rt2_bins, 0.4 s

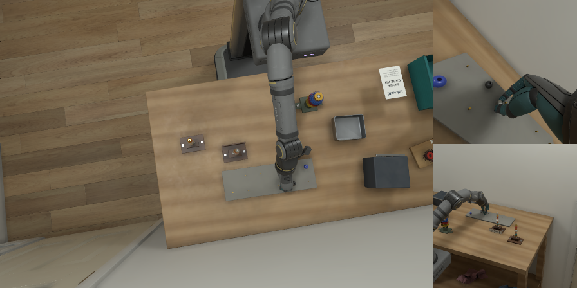R 646 -93 23, 0 0 -100, 100 -6 0, 2, tips 13 28 105, 13 50 106, 6 37 57. Base. Camera 579 -324 1011, -11 2 -99, 16 99 0

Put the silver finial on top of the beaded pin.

0 125 123 160 128 128 130 255 129 128 128 128 128 128 128 129 125 128 128 128
